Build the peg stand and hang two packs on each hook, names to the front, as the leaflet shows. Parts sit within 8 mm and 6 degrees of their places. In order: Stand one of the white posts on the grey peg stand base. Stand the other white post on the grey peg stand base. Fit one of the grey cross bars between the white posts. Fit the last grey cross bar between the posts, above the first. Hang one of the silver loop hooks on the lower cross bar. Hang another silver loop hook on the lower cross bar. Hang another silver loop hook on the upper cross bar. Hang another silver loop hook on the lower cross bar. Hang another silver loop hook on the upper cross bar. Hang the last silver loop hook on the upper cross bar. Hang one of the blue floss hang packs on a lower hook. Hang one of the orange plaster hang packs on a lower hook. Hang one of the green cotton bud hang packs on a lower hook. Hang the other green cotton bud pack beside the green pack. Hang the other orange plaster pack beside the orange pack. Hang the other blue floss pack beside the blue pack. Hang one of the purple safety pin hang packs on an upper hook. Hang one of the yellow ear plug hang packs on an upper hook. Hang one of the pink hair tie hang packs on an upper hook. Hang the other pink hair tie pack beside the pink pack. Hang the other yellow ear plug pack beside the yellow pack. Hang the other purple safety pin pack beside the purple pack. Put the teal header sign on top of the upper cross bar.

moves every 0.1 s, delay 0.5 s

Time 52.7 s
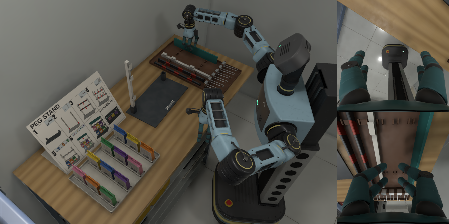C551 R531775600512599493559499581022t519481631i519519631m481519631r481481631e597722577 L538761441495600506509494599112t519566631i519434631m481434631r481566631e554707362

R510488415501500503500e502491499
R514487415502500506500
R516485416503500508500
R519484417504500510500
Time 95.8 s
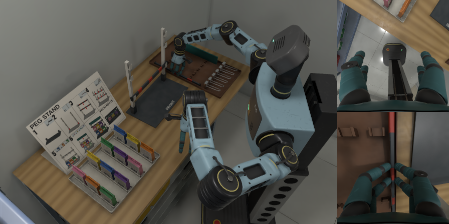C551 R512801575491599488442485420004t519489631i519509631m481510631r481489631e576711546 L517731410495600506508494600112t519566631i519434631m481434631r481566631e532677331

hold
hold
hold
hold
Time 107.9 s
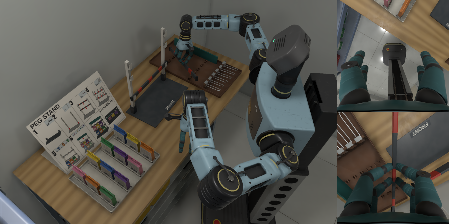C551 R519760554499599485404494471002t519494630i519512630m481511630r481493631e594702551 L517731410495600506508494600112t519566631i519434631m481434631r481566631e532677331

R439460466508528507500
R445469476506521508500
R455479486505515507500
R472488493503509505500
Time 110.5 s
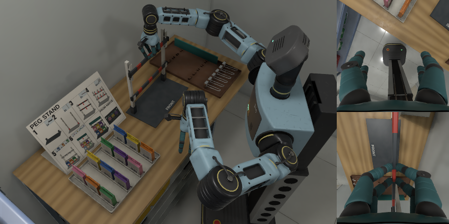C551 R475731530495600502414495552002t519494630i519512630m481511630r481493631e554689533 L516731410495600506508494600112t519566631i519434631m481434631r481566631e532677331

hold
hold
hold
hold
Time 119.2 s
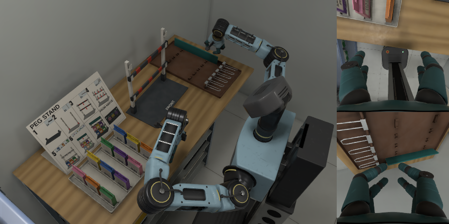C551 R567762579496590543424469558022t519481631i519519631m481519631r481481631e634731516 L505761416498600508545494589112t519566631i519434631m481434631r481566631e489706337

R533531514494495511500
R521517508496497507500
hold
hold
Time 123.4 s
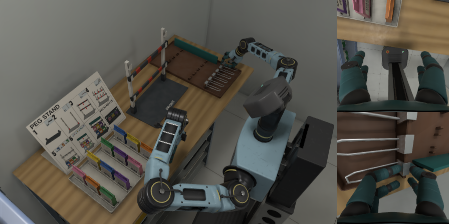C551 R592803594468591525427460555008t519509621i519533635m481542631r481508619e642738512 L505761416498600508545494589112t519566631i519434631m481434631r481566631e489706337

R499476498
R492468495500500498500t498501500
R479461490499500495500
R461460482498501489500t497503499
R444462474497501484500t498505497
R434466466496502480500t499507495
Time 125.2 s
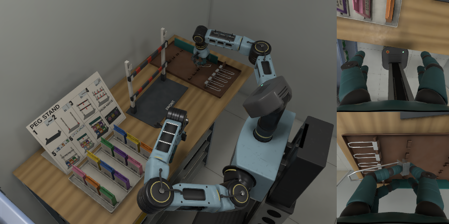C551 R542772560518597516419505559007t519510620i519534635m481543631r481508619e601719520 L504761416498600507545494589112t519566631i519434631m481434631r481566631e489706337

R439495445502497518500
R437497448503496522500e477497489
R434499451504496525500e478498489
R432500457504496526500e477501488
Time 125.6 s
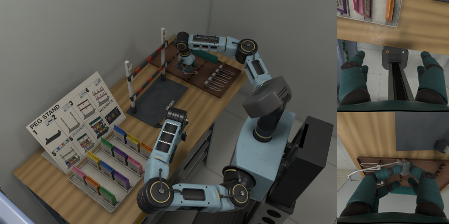C551 R525769543520597515419508558007t519510620i519534635m481543631r481508619e589716517 L504761416498600507545494589112t519566631i519434631m481434631r481566631e489706337

R432501463503496527500e475502487
R440501473503496523500e478506488
R453500482502497519500e483504490
R471499490e490505494
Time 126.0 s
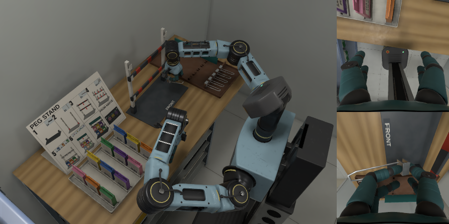C551 R501767523500598518417490555007t519510620i519534635m481543631r481508619e577714512 L504761416498600508545494589112t519566631i519434631m481434631r481566631e489706337

R487499496501499507500
hold
hold
hold
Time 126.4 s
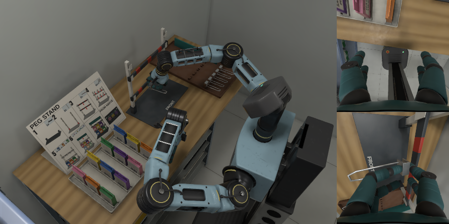C551 R479768511474594522420467551007t519510620i519534635m481543631r481508619e569715507 L504761416498600508545494589112t519566631i519434631m481434631r481566631e489706337

hold
hold
R501499501
hold
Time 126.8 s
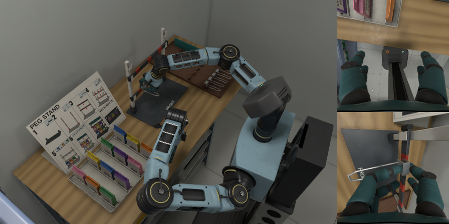C551 R474768509467592522423460549007t519510620i519534635m481543631r481508619e568716507 L504761416498600508545494589112t519566631i519434631m481434631r481566631e489706337

hold
hold
R493499504499500498500
R487499507499501495500
R485502507499501495500
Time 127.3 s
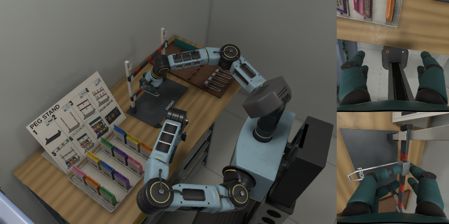C551 R474768509467592522423460549007t519510620i519534635m481543631r481508619e568716507 L504761416498600508545494589112t519566631i519434631m481434631r481566631e489706337

R488506505500501496500
R494511502500501498500
R498513501
R501516500
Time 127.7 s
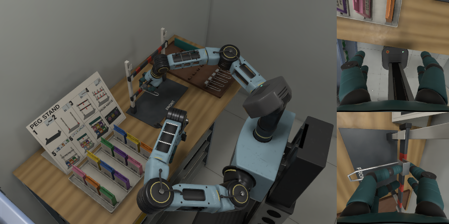C551 R473768510468592522422461550007t519510620i519534635m481543631r481508619e568716507 L505761416498600508545494589112t519566631i519434631m481434631r481566631e489706337

R501515500
R501511500
R501506500
hold
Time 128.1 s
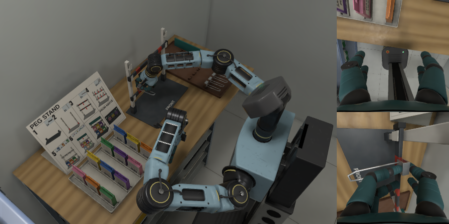C551 R469771512473594521421466551007t519510620i519534635m481543631r481508619e561719501 L504761416498600508545494589112t519566631i519434631m481434631r481566631e489706337

hold
hold
Rt500498502i500512499
Rt500497503i500518498
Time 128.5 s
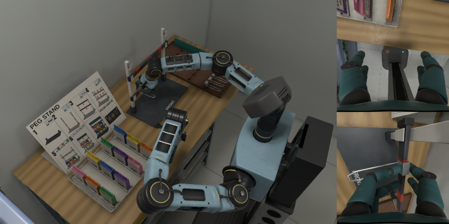C551 R469775512473594521421465551007t519510620i519534635m481543631r481508619e561720502 L504761416498600508545494589112t519566631i519434631m481434631r481566631e489706337

Rt500496504i500521498
Rt499497503i500509499
Rt499499501i500496501
Rt500502498i500491501
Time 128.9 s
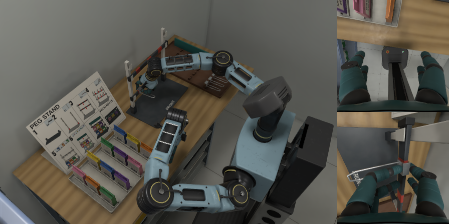C551 R469775512473594521421465551008t519510620i519535635m481543631r481508619e561720502 L504761416498600508545494589112t519566631i519434631m481434631r481566631e489706337

Rt500505496i500491501
Rt501507494
Rt501507493
hold
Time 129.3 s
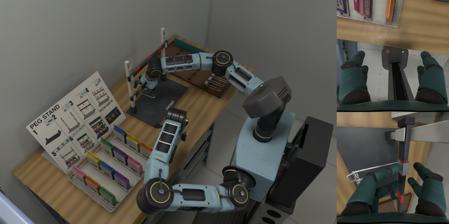C551 R469775512473594521421465551027t518507623i519550634m481543631r481508619e561721502 L504761416498600508545494589112t519566631i519434631m481434631r481566631e489706337

Rt501502497
Rt500498502
Rt499495506
Rt498492508
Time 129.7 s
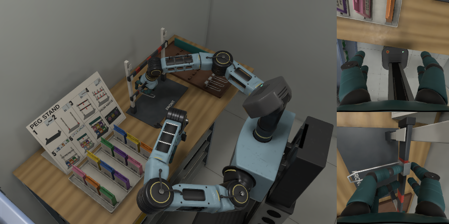C551 R469775512473594521421465551014t519512619i519542635m481543631r481508619e561721502 L504761416498600508545494589112t519566631i519434631m481434631r481566631e489706337

R501494499t498491508
R502484498
R505475496t499499501
R510473494t501504496e507486502
R512478493t501506495i500500498e507486503
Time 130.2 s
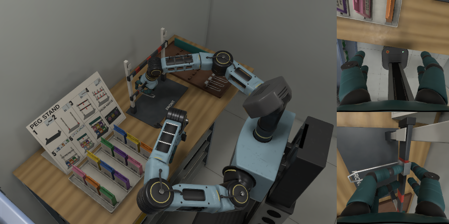C551 R469775512472594521421465551016t519510620i519542635m481543631r481508619e561720502 L504761416498600508545494589112t519566631i519434631m481434631r481566631e489706337

R509486495i500501497
hold
Rt500501499
Ri500501499
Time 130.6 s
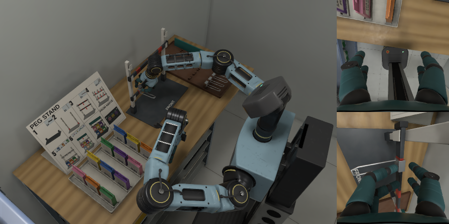C551 R470769511472594522421465551021t517504625i519542635m481543631r481508619e562718502 L504761416498600508545494589112t519566631i519434631m481434631r481566631e489706337

hold
hold
hold
hold
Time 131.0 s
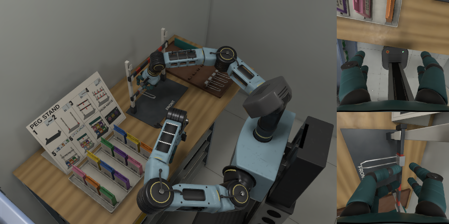C551 R472766510472594522421465551017t518509622i519542632m481543631r481508619e564715503 L504761416498600508545494589112t519566631i519434631m481434631r481566631e489706337

R501500499
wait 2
R501499499e498507500
Re496517502
R501499499e497528504
Re495533503
Re495536501
Re493535498
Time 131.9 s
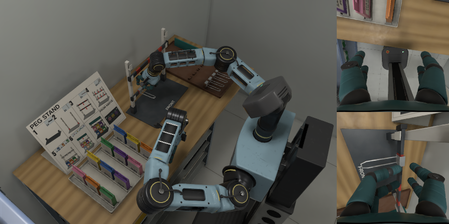C551 R472766510473594521421465551017t518509621i519543632m481543631r481508619e564715503 L504761416498600508545494589112t519566631i519434631m481434631r481566631e489706337

Re492535495 Le500499501
R501500499501500500500e492534492
Re490533489
Re490530487
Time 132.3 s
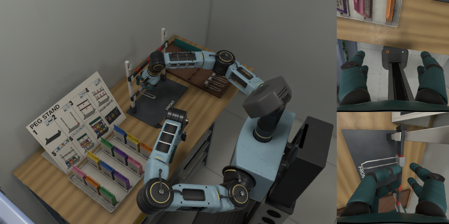C551 R472766510472594521421465551017t518509621i519543632m481543631r481508619e563725504 L504761416498600508545494589112t519566631i519434631m481434631r481566631e489706337

R501500500
hold
hold
hold
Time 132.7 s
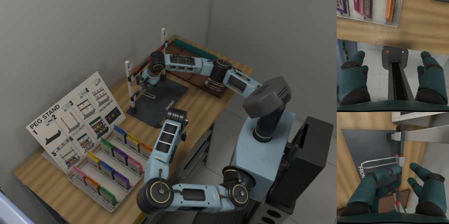C551 R472766510472594521421465551017t518509621i519543632m481543631r481508619e560736503 L504761416498600508545494589112t519566631i519434631m481434631r481566631e490706337

hold
R514499503499499502500
R528498509498498505500
R548498517496497509500
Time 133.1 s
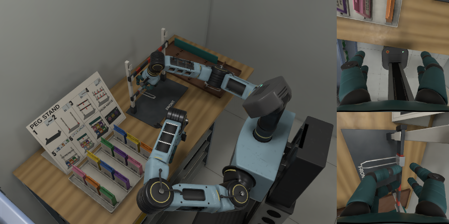C551 R472766510473594522421465551017t518509621i519543632m481543631r481508619e559741501 L504761416498600508545494589112t519566631i519434631m481434631r481566631e490706337

R562498524494497512500
R571499529494496513500
R574500532493496513500
R574501535494496513500
R573503537494496512500
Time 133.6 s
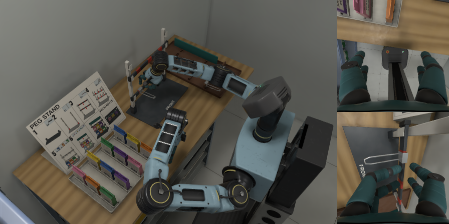C551 R478765512468593520422462550017t518509621i519543631m481543631r481508619e567745507 L504761416498600508545494589112t519566631i519434631m481434631r481566631e489706337

R571505539495497511500
R570506540495497509500
R567507539496497507500e586413485
R565506540498498506500e568401475
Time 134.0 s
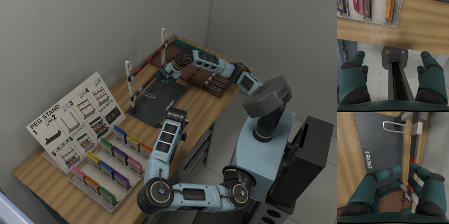C551 R501766523452587512427453550017t518509621i519543631m481543631r481508619e596751518 L505761416498600508545494589112t519566631i519434631m481434631r481566631e489706337

R564507543e545417472
R565508548500502503500
R565512550501503500500
R564515549502504497500
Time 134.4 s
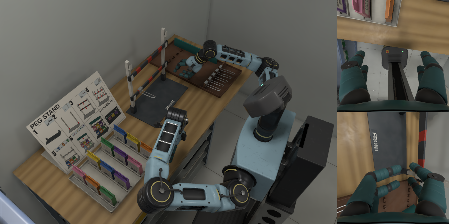C551 R521768534443582506431448550017t518509621i519543631m481543631r481508619e622745519 L505761416498600508545494589112t519566631i519434631m481434631r481566631e489706337

R562519547503504494500
R560521546504505492500
R558524545506505489500
R557526544507506487500
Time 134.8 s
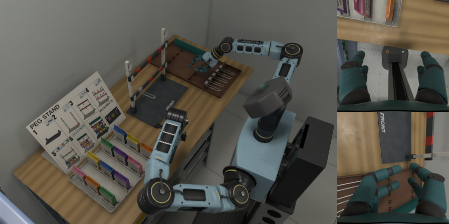C551 R542771548439579504432446550017t518509621i519543631m481543631r481508619e641717511 L504761416498600508545494589112t519566631i519434631m481434631r481566631e489706337

R555530542508507485500
R552532540508507485500
R543529532507506486500
R533524524505505489500
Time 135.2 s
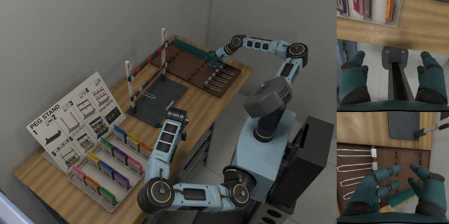C551 R562777565444582509432448551017t518509621i519543631m481543631r481508619e646714507 L505761416498600508545494589112t519566631i519434631m481434631r481566631e489706337

R519515514504504492500
R509507506
R503501501
hold
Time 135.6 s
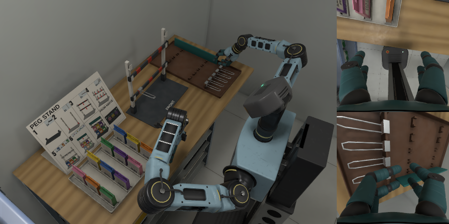C551 R580787579458588519428454552017t518509621i519543631m481543631r481508619e645715508 L505761416498600508545494589112t519566631i519434631m481434631r481566631e489706337

R501499499500500500500
hold
hold
hold
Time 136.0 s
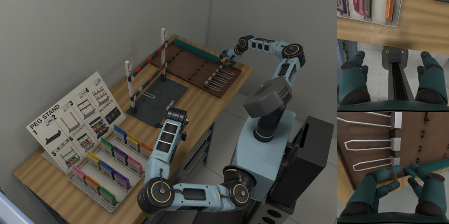C551 R586793584466591524426458553017t518509621i519543631m481543631r481508619e643717509 L505761416498600508545494589112t519566631i519434631m481434631r481566631e489706337

R500508499499500499500
R501517499499501498500
R501523499
R500522499500500498500
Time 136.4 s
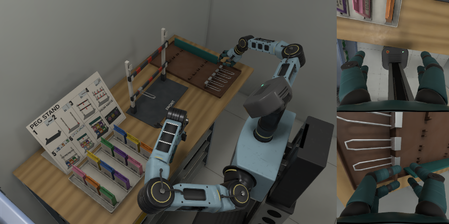C551 R587793584466591524426458553017t518509621i519543631m481543631r481508619e643717509 L505761416498600508545494589112t519566631i519434631m481434631r481566631e489706337

R499517499500500499500
R498513499
R499507500
hold
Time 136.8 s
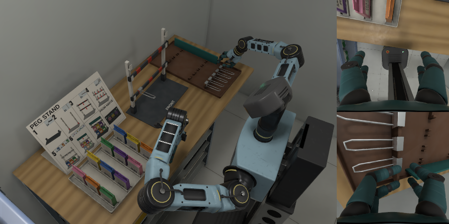C551 R587796584467592523426460554017t518509621i519543631m481543631r481508619e643718510 L505761416498600508545494589112t519566631i519434631m481434631r481566631e489706337

Rt501501499
hold
Rt501502499
Rt501502499
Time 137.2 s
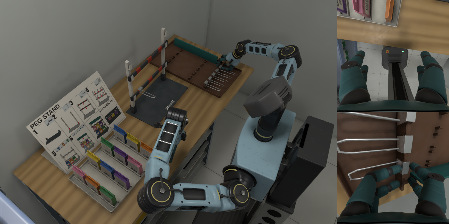C551 R586802585468592523426461554018t518509621i519543631m481543631r481508619e641721512 L505761416498600508545494589112t519566631i519434631m481434631r481566631e489706337

hold
Rt500501499
R499499498t499501500
Rt498500500
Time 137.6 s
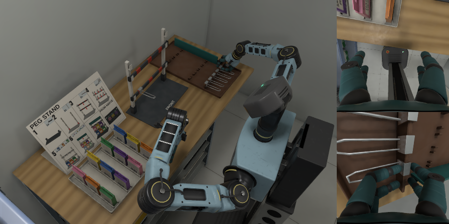C551 R586803585468592523426461554017t519509621i519543631m481543631r481508619e641722512 L505761416498600508545494589112t519566631i519434631m481434631r481566631e489706337

Rt497499500
hold
Rt499499500
Rt501500500
Rt503501500
Rt505501500i500484499
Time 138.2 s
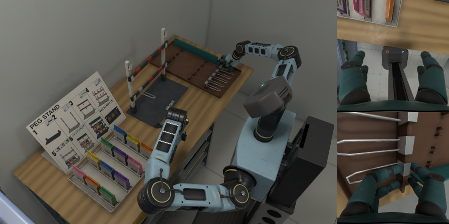C551 R586803584468592523426461554017t517509621i519543631m481543631r481508619e641722512 L505761416498600508545494589112t519566631i519434631m481434631r481566631e489706337

R500498499t505502500i500486501
hold
Rt500502499i500491502
Rt497503498i500491502
Rt494504496i500490502
Rt493504495i500488501
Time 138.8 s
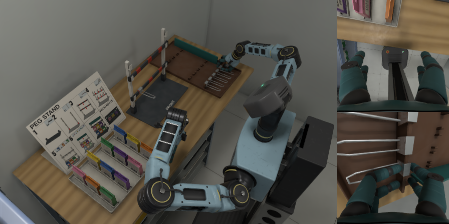C551 R586803585468592523426461554010t521509621i519535632m481543631r481508619e641722512 L505761416498600508545494589112t519566631i519434631m481434631r481566631e489706337

Rt494504494
hold
hold
R501494499
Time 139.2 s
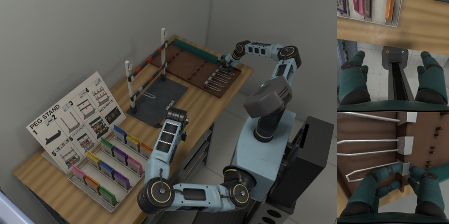C551 R586802585468592523426461554008t520509622i519534634m481543631r481508619e641722512 L505761416498600508545494589112t519566631i519434631m481434631r481566631e489706337

R501488499
R501482499
R499477499
R491468498500500500500
